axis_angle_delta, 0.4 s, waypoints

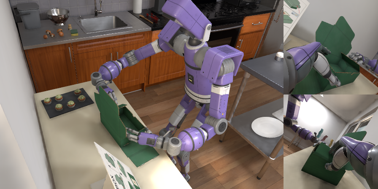R 514 -116 935, 2 70 -72, 2 72 70, 40, tips 15 19 124, 21 72 125, 4 75 125, -12 76 122. L 491 91 915, 4 -97 -25, -95 4 -32, 96, tips 15 14 122, 21 -102 125, 6 -106 124, -5 -105 120. Base. Camera 947 782 1772, -46 -65 -60, -84 54 5

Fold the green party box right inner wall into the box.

right position: 0.1 1.4 -1.2; rotation: -1.00 0.02 0.00 15.7; gripper: 4.2; thumb: 0.0 0.0 0.0; index: 0.0 0.3 0.1; middle: 0.0 0.0 0.0; ring: 0.0 0.0 0.0
left position: 0.0 -0.1 -1.0; rotation: -0.14 0.99 -0.02 2.8; thumb: 0.0 -0.1 0.0; index: 0.0 -0.2 -0.1; middle: -0.2 0.2 0.1; ring: -0.7 0.6 0.2
base: 0.0 0.0 0.0
